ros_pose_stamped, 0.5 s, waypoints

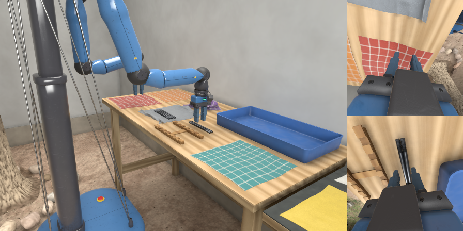R 506 -260 48, 0 0 -100, 100 0 0, 33. L 398 222 92, 0 1 -100, -100 0 0, 33. Base. Camera -265 -1200 478, 52 79 -32, 84 -54 1
right_pose: {position: {x: 0.5063, y: -0.2603, z: 0.0480}, orientation: {x: -0.707, y: -0.707, z: 0.000, w: 0.002}}
right_gripper: {position: 0.0327}
left_pose: {position: {x: 0.3979, y: 0.2225, z: 0.0919}, orientation: {x: -0.707, y: 0.707, z: 0.002, w: 0.003}}
left_gripper: {position: 0.0330}
base: {forward: 0.0000, left: 0.0000, turn_left: 0.000}

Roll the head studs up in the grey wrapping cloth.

right_pose: {position: {x: 0.5075, y: -0.2650, z: 0.0153}, orientation: {x: -0.707, y: -0.707, z: 0.001, w: 0.002}}
base: {forward: 0.0001, left: 0.0001, turn_left: 0.000}
